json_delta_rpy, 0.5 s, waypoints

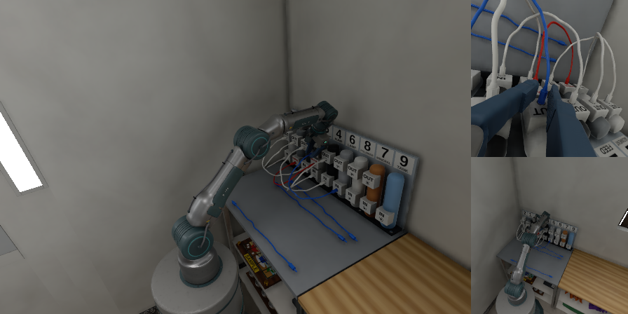R 706 166 215, -1 41 -91, 2 91 41, 21. Base. Camera -55 -765 867, 33 82 -48, 89 -43 -13

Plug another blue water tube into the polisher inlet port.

{"arm": {"position": {"x": -53.0, "y": -63.2, "z": 30.0}, "rotation": {"roll": -1.3, "pitch": -0.1, "yaw": -16.7}}, "base": {"forward": 0.2, "left": -0.5, "turn_left": 0.0}}
